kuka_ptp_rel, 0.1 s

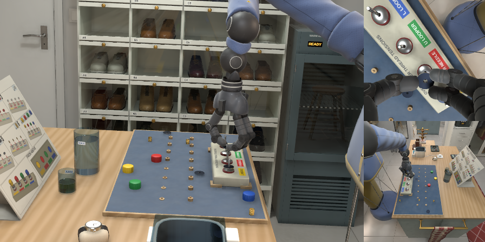R joints 122 32 -116 137 -66 13 48, 522 -114 89, -1 -1 -100, -80 61 0, 15, tips 0 -20 158, 15 17 160, -15 18 160. Torso joints 637. Camera 563 1376 610, 6 -96 -29, -100 -8 4

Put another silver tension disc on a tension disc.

PTP_REL {A1 -0.22, A2 -0.07, A3 -0.06, A4 -0.06, A5 0.03, A6 -0.25, A7 -0.01}
GRIP(0.2)
